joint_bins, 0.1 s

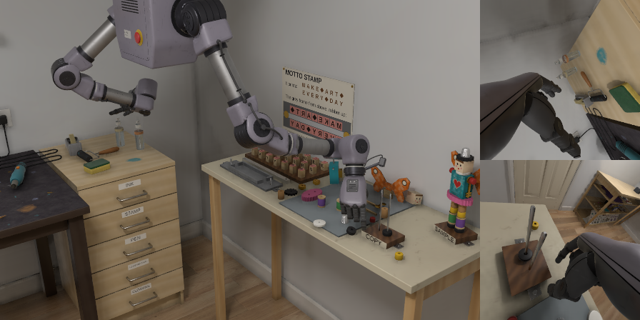R joints 5 25 68 3 -89 136, 354 -563 856, 22 3 -98, -75 -64 -19, 26, tips 15 18 124, 23 75 126, 5 43 74, -11 40 66, -27 37 60. L joints -55 15 122 -48 -92 32, 23 484 1012, -69 59 -42, -71 -66 24, 96, tips 15 12 123, 26 -105 124, 5 -106 125, -16 -106 122, -40 -102 103. Torso joints 788. Base. Camera -752 -1592 1643, 51 78 -37, 83 -56 -3

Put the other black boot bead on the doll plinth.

130 129 127 136 121 139 70 128 128 128 128 128 128 128 128 128 128 128 128 128 128 128 128 128 128 128 128 128 255 128 128 128 128 128 128 128 128 128 128 128 128 128 128 128 128 128 128 128
